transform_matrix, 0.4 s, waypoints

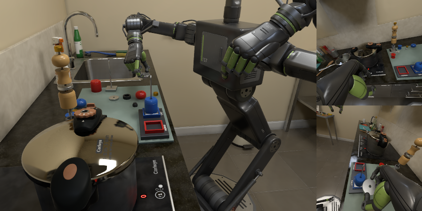R 381 -62 166, -27 23 -93, 70 72 -2, 26, tips 16 19 107, 16 75 108, 6 45 62, -10 42 56, -22 42 51. L 332 368 297, 1 -38 -92, -100 0 -1, 14, tips 15 -27 124, 15 -67 126, 6 -43 74, -10 -40 66, -22 -39 60. Base. Camera 747 791 487, -40 -80 -44, -89 45 0
right matrix: -0.665 0.697 -0.270 0.381 0.656 0.717 0.235 -0.062 0.357 -0.021 -0.934 0.166; gripper: 0.026; thumb: 0.016 0.019 0.107; index: 0.016 0.075 0.108; middle: 0.006 0.045 0.062; ring: -0.010 0.042 0.056; little: -0.022 0.042 0.051
left matrix: -0.004 -1.000 0.006 0.332 -0.925 0.002 -0.381 0.368 0.381 -0.007 -0.925 0.297; gripper: 0.014; thumb: 0.015 -0.027 0.124; index: 0.015 -0.067 0.126; middle: 0.006 -0.043 0.074; ring: -0.010 -0.040 0.066; little: -0.022 -0.039 0.060
base: 0.000 0.000 0.000

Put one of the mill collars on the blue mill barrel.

right matrix: -0.674 0.687 -0.273 0.410 0.646 0.727 0.235 -0.011 0.359 -0.018 -0.933 0.197; gripper: 0.011; thumb: 0.017 0.029 0.105; index: 0.018 0.064 0.105; middle: 0.006 0.045 0.063; ring: -0.011 0.042 0.057; little: -0.021 0.041 0.051
left matrix: -0.005 -1.000 0.006 0.332 -0.924 0.002 -0.382 0.369 0.382 -0.008 -0.924 0.298; thumb: 0.015 -0.026 0.124; ring: -0.010 -0.040 0.065; little: -0.021 -0.039 0.060
base: 0.000 0.000 0.001
